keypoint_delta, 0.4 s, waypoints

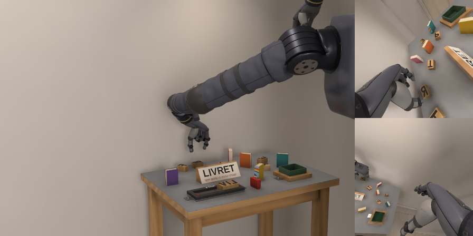R 435 38 1529, 0 100 0, -15 0 99, 96, tips 15 -12 123, 21 106 124, 4 106 125, -13 107 122, -28 104 102. L 71 456 1655, -7 99 12, -83 0 -56, 32, tips 16 -14 124, 15 -78 125, 7 -44 74, -10 -40 66, -21 -39 60. Camera 1340, -1 20 98, 100 3 0

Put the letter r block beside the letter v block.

R500500500 L496560507t500500500i499499500m500500499r500500500l500500500
